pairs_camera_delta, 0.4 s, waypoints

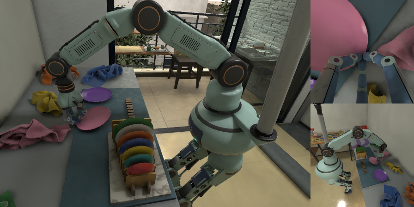R -338 70 807, 0 83 56, -97 13 -20, 4, tips 0 -9 146, 9 5 146, -9 5 146. Base. Camera 548, 9 -84 -53

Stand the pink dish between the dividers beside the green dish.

position x=+38 y=+0 z=+11 rotation rx=+0.0 ry=-0.1 rz=+0.2 grip=+2 thumb thumb_x=+0 thumb_y=-4 thumb_z=+2 index index_x=+0 index_y=+0 index_z=+0 middle middle_x=+0 middle_y=+0 middle_z=+0 | base forward=+0 left=+0 turn_left=+0.0
